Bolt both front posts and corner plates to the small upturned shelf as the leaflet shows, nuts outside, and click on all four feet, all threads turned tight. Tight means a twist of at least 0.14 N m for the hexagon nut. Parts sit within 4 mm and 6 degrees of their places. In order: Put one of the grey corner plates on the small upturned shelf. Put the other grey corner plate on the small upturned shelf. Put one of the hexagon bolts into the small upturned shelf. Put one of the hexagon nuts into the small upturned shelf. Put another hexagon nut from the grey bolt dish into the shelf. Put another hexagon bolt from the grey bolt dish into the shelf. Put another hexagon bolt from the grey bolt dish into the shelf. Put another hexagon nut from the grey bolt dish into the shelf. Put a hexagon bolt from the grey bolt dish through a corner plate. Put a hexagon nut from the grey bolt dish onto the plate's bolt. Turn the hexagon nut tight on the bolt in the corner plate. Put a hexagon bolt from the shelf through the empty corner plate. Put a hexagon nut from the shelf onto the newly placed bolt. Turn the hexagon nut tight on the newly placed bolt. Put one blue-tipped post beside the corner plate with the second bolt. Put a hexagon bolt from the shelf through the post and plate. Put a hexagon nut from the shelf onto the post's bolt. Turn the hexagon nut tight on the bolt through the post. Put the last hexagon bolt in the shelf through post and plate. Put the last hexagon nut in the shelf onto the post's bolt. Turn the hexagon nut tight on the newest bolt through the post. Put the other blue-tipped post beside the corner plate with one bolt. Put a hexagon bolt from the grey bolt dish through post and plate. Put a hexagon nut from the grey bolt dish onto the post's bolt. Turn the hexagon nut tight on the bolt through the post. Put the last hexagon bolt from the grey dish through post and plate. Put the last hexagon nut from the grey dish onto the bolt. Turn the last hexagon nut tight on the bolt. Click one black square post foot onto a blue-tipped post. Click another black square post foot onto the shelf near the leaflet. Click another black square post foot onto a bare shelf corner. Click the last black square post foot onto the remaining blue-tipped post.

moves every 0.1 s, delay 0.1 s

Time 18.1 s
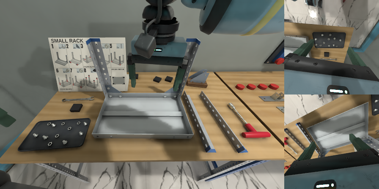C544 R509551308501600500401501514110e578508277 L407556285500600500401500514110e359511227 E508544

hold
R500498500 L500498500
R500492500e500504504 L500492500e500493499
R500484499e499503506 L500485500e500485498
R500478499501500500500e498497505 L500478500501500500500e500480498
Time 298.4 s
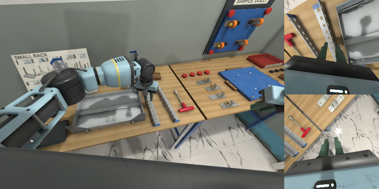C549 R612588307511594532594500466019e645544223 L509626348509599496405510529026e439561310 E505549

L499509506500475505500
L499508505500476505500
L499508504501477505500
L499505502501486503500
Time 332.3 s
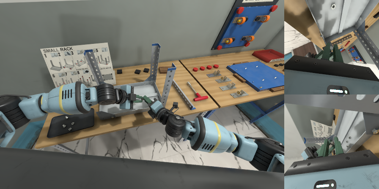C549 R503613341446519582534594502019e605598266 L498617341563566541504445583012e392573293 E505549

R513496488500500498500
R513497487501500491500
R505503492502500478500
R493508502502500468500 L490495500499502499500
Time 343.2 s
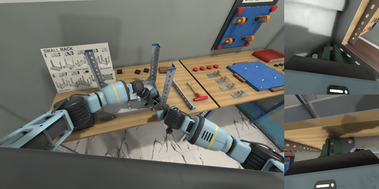C549 R532641341495572569403513480012e601604262 L531642348572569492569429513012e437584302 E505549

R501501501497501514500
R500501501497501513500
R500501502497501513500
hold
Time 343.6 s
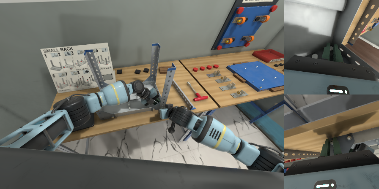C549 R531640341480573566403492479012e605604259 L531642348572569492569429513012e437584302 E505549

R501501502500501503500
hold
hold
R501501500
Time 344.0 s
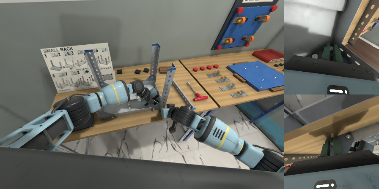C549 R531640341475572565403484480012e606604257 L531642348572569492570429513012e437584302 E505549

R502501498
R502501497
R502501496
hold
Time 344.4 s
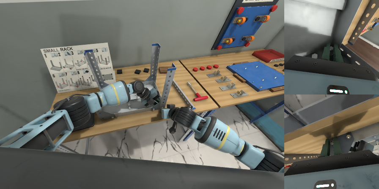C549 R532640340475571565403484480012e607604257 L531642348572569491569429513012e437584302 E505549

hold
R501501499
R501501501499500500510
R501501501499500500506
hold
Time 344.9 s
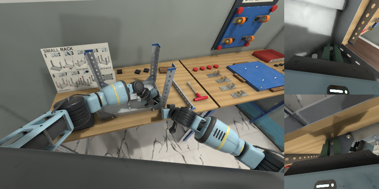C549 R532640341474572565403484480012e607604257 L531642348572569491569429513012e437585302 E505549

hold
R500499500499500499500
R500499499492499498500
R500500499484498497500
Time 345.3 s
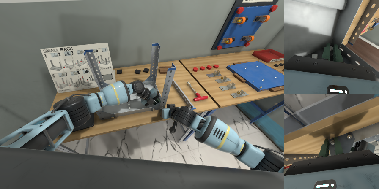C549 R532641341475572564403484480018e606604257 L531642348572569491569429513012e437585302 E505549

R500499499481497496500
R500499498482497496500e493484524
R500499498488498498500
hold
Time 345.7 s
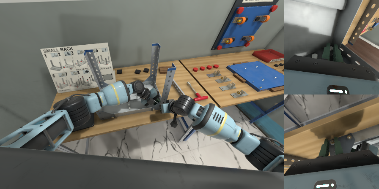C549 R532641340477587544403484480018e604598266 L531642348572569491569429513012e437585302 E505549

R500500499
hold
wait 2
R499500501
R499499502500500501482
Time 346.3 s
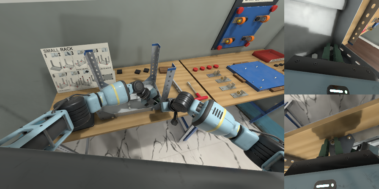C549 R532640340477589540403484480018e604597268 L531642348572569491569429513012e437585302 E505549

R498499502499500508500
R499500500497500516500
R499501499495500523500
R499501499495501524500
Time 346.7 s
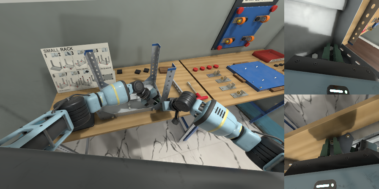C549 R531640341467586538406472480012e605598266 L531642348572569491569429513012e437585302 E505549

R500500500497501516500
R500501500499501503510
R500501500503500484506
R501501500507500467500
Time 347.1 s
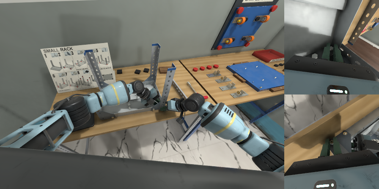C549 R531640341448578534414451482017e608599261 L531642348572569491569429513012e437585302 E505549

R502501501510500454500
R503499501511500448500
R502497501511501450500e452491537
R502496501509501457500
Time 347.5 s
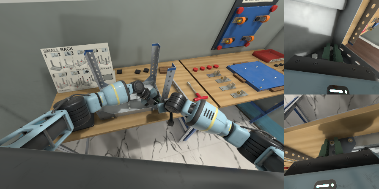C549 R532641341500589545403511479018e596596273 L531642348572569491569429513012e437585302 E505549

R502497500506500474500
R501498499502500491500
hold
hold
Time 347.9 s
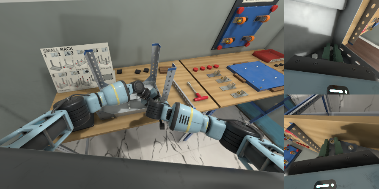C549 R533640341535577553415550483018e585594281 L531641347572569491569429513012e437584302 E505549

R499500500
hold
hold
hold
R499501499497500516482
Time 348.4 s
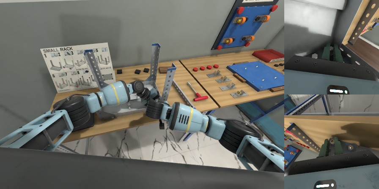C549 R532640341535578552415550483018e584594281 L531641348572569491569429513012e436584302 E505549

R498503499493500534500
R500504499490500546500e549506469
R499503499488500552500e548506463
R498502498489500550500
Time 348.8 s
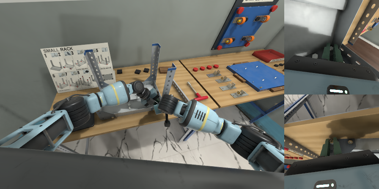C549 R532640341499589545403510480012e597596274 L531642348572569492569429513012e437585302 E505549

R498501498491501542500
R499500499495502525500
R500500499498501506510
R500502499502500484506
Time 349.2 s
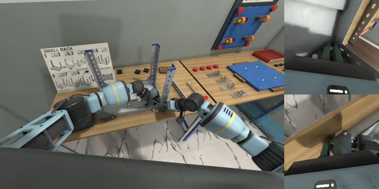C549 R531640341448578535415451482012e608599261 L531642348572569491570429513012e437585302 E505549

R501503499506500467500
R501501500510500454500
R502499501511500448500e457490540
R502497502511500450500
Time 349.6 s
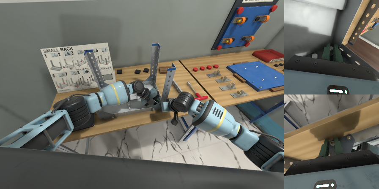C549 R531641340483590541403491479018e601597269 L531642348572569491570429513012e437584302 E505549

R502497501510501457500
R501497500506501474500
R500498500501500493482
R501500500496500515500
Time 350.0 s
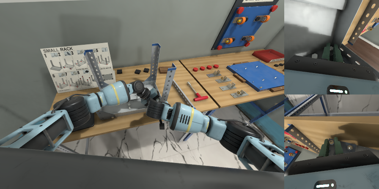C549 R532640341535578552415549483018e584594281 L531642348572569491569429513012e437584302 E505549

R500502499493500533500e537503481
R499503499490500546500
R498503498489500552500
R498502498489500550500
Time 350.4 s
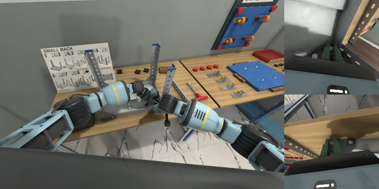C549 R532641341499590545403509480012e597596274 L531642348572569492569429513012e437585302 E505549

R499500498491501542500
R499500499495501525500
R500500499499501506510
R500501499502501485506
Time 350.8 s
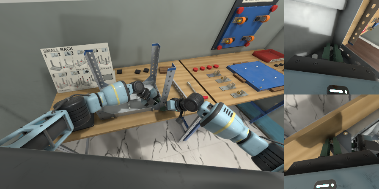C549 R531640341448578535415451482012e608599261 L531642348572569491569429513012e437585302 E505549

R501502499506500467500e485490525
R501501500509500454500
R502499501511500448500
R502497501511500450500
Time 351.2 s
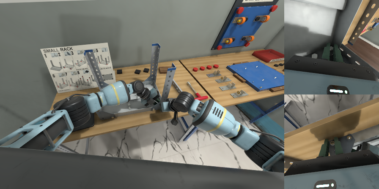C549 R532641340483590541403491480018e602596270 L531642348572569491570429513012e437584302 E505549

R502497501509500457500
R501498500506500474500
R500499500502500494482
R500501499496501515500e518499494
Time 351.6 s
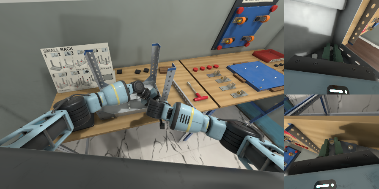C549 R532640341535578553415550483018e584594281 L531642348572569491569429513012e437584302 E505549

R499502499492500533500
R499503499490500546500
R499503498489500552500
R498502498489500550500
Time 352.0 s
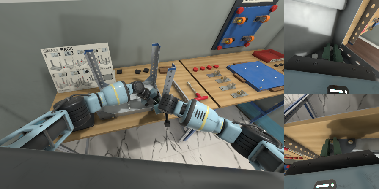C549 R532640341499589545403510480012e597596274 L531642348572569492569429513012e437585302 E505549

R498500498491501543500
R499499499494502525500e514503484
R500500499498501506510
R500501499503500485506
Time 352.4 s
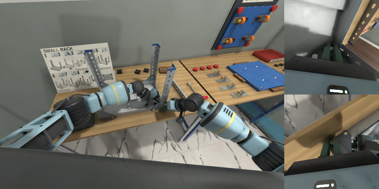C549 R531640341448578535414451482012e608599261 L531642348572569491570429513012e436585302 E505549

R501502499506500468500
R502501501509500454500
R502499502511500448500
R501497501511500450500
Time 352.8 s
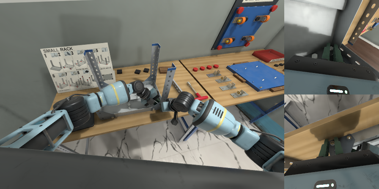C549 R532641340483590541403491479018e602596270 L531642348572569491570429513012e436584302 E505549

R502497500509501458500e454492527
R501497500506501474500
R500498500502500493482
R500502499496500515500
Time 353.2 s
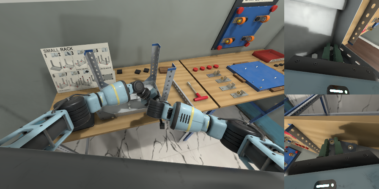C549 R532640341535578552415549483018e585594281 L531642348572569491569429513012e437584302 E505549

R500503499492500533500
R500503499490500546500
R499503499489500552500e550507463
R498502498489500550500
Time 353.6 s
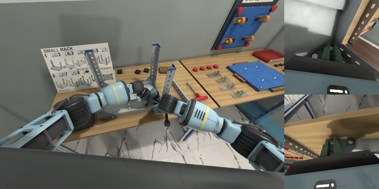C549 R532641341500589545403510480012e597596274 L531642348572569492569429513012e437585302 E505549

R498500498491501542500
R499500499494502525500
R500500499498501507510
R500501499503500485506
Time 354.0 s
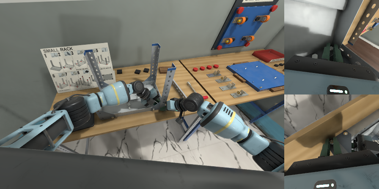C549 R531640341448578534414452482012e609598262 L531642348572569491570429513012e437585302 E505549

R501502499506500467500
R502501501509500454500
R502499502511500448500
R502497502511500450500
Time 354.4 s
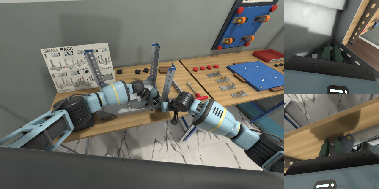C549 R532641341483590541403491479018e602596270 L531642348572569491570429513012e437584302 E505549

R501496501510501458500e454492528
R501497500506501475500
R500499499501500493482
R500501499496500515500
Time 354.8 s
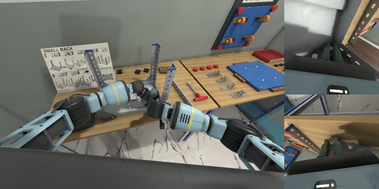C549 R532640341534578552414549483018e585593281 L531642348572569491569429513012e437584302 E505549

R500502499493500532500
R499503499490500546500
R498503498488500552500e550507463
R498501498489500550500
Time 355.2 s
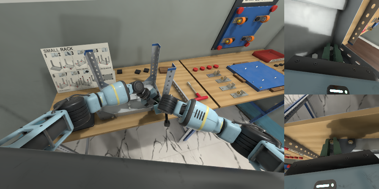C549 R532641341500589545403510480012e597596274 L531642348572569491569429514012e437585302 E505549

R498500498491501543500
R499500499495501526500
R500500499498501506510
R500501499502500484506
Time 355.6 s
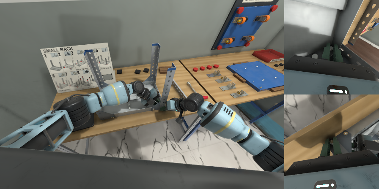C549 R531640341448578535415451482012e609598262 L531642348572569491570429513012e436585302 E505549

R501502499506500467500
R502501501510500455500
R502499501511500448500
R501497501511500450500e450491536
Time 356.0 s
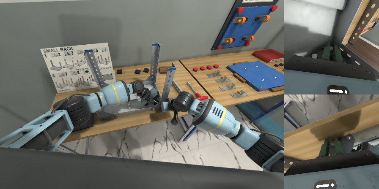C549 R532641341483590541403491479018e602596270 L531642348572569491570429513012e437584302 E505549

R501496501510500458500
R501497500506501475500
R500499499502501491500
hold
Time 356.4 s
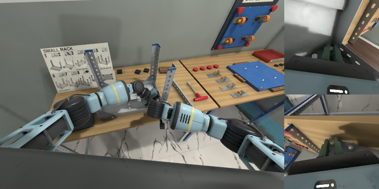C549 R532640341534578552415549483018e585593281 L531642348572569491569429513012e437584302 E505549

hold
hold
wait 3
R499500499
hold
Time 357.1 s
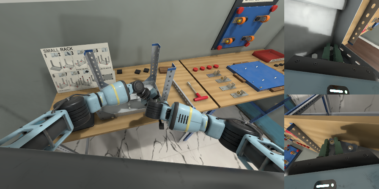C549 R532640341536577552415550483018e584593282 L531642348572569491569429513012e437584302 E505549

hold
hold
R500501500496500516482
R499502499492500534500
R499502499490499547500e551505470
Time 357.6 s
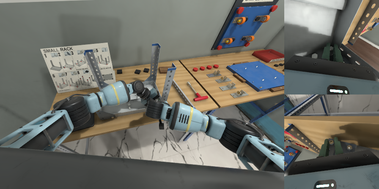C549 R532641341529581551411542482012e587594280 L531642348572569491569429513012e437585302 E505549

R498502498489500552500
R498501498489500550500
R498500498491501542500
R499499499495501525500
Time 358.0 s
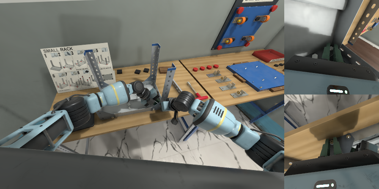C549 R531640341465586537406471480012e606597266 L531642348572569491569429514012e436585302 E505549

R500500499499501506510
R500501499503500484506
R501502499506500467500
R502501501509500454500e469489536
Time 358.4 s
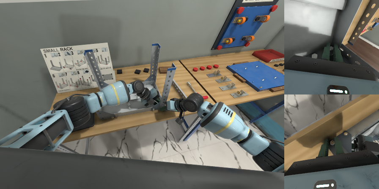C549 R531641340455582535411459481018e608598263 L531642348572569491570429513012e436584302 E505549

R502499501511500448500
R502497502511500450500
R502497501510501457500
R501497500506501474500
